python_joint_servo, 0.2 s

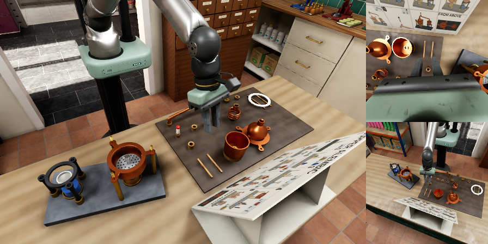R joints -12 49 -5 67 5 48 -4, 745 116 180, 28 5 -96, 18 -98 1, 24. Torso joints 583. Base. Camera 1053 -181 588, -61 39 -69, 51 86 4
arm.servo_j([-0.206, 0.850, -0.079, 1.169, 0.082, 0.837, -0.069])
arm.gripper.move(0.024)
torso.move(0.583)
base.move(0.000, 0.000, 0.000)

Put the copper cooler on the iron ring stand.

arm.servo_j([-0.263, 0.905, -0.068, 1.091, 0.074, 0.828, -0.040])
